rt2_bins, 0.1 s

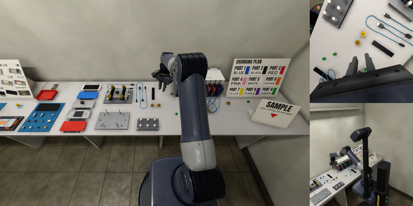R 622 103 928, -13 10 -99, 64 77 -1, 24. Base. Head 0 52. Camera 17 154 1541, 61 0 -79, 0 -100 0

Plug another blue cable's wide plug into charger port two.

0 128 150 125 129 129 161 200 128 128 128 128 128
